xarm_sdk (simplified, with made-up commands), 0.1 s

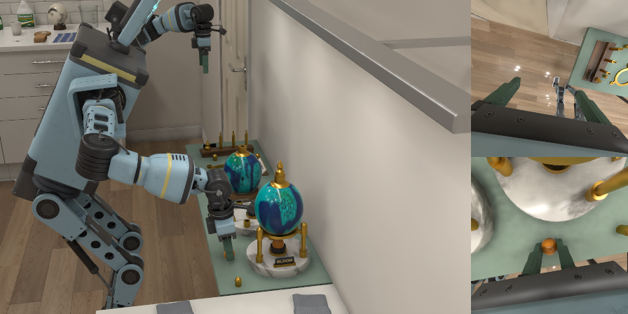R 379 -620 813, 13 0 -99, -1 -100 0, 29. L 435 319 1078, 0 0 -100, 0 -100 0, 110. Base. Camera 176 -1940 1694, 15 90 -41, 99 -17 -1
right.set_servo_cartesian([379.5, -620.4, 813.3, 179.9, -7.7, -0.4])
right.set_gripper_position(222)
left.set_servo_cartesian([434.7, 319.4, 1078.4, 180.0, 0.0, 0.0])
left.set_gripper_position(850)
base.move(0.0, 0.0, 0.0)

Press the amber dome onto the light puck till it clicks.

right.set_servo_cartesian([379.5, -620.6, 813.5, 179.9, -7.8, -0.5])
right.set_gripper_position(0)
left.set_servo_cartesian([434.7, 319.1, 1078.5, 180.0, 0.0, 0.1])
base.move(-0.1, -0.1, 0.0)
